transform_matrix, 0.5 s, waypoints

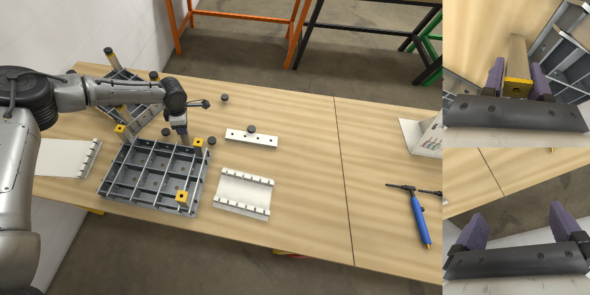R 480 -450 310, 0 0 -100, 0 -100 0, 94. L 562 333 111, 0 0 -100, -88 -48 0, 37. Base. Head 23 60. Camera 221 26 709, 46 19 -87, 39 -92 0
right matrix: 1.000 0.002 0.000 0.480 0.002 -1.000 -0.001 -0.450 0.000 0.001 -1.000 0.310; gripper: 0.094
left matrix: 0.482 -0.876 0.000 0.562 -0.876 -0.482 0.001 0.333 -0.001 0.000 -1.000 0.111; gripper: 0.037
base: 0.000 0.000 0.000
head: 0.401 1.051

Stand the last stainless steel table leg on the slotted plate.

right matrix: 1.000 0.001 0.000 0.480 0.001 -1.000 -0.001 -0.450 0.000 0.001 -1.000 0.309
left matrix: 0.482 -0.876 -0.001 0.562 -0.876 -0.482 0.001 0.333 -0.001 0.000 -1.000 0.144; gripper: 0.000
